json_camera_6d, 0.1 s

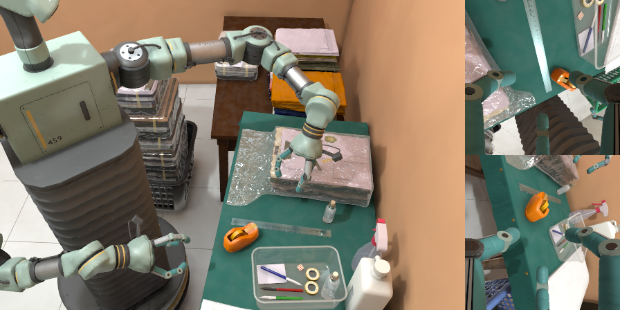R -143 260 1104, 86 1 52, 50 24 -83, 67, tips 0 -42 147, 36 21 147, -36 21 147. L 185 72 1195, -26 86 43, 18 48 -86, 78, tips 0 47 147, 41 -24 147, -41 -23 147. Camera 1101, 0 -67 -74
{"right": {"position": [-0.143, 0.260, 1.104], "rotation": [0.135, -0.971, -0.197, 0.501, 0.238, -0.832], "gripper": 0.067, "thumb": [0.000, -0.042, 0.147], "index": [0.036, 0.021, 0.147], "middle": [-0.036, 0.021, 0.147]}, "left": {"position": [0.185, 0.072, 1.195], "rotation": [0.950, 0.144, 0.276, 0.176, 0.483, -0.858], "gripper": 0.078, "thumb": [0.000, 0.047, 0.147], "index": [0.041, -0.024, 0.147], "middle": [-0.041, -0.023, 0.147]}}

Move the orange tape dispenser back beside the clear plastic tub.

{"right": {"position": [-0.148, 0.259, 1.100], "rotation": [0.159, -0.969, -0.190, 0.498, 0.245, -0.832], "gripper": 0.068, "thumb": [0.000, -0.043, 0.147], "index": [0.037, 0.021, 0.146], "middle": [-0.036, 0.021, 0.147]}, "left": {"position": [0.160, 0.097, 1.191], "rotation": [0.918, 0.396, 0.025, -0.141, 0.386, -0.912], "gripper": 0.078, "thumb": [0.000, 0.047, 0.147], "index": [0.041, -0.024, 0.147], "middle": [-0.041, -0.024, 0.146]}}
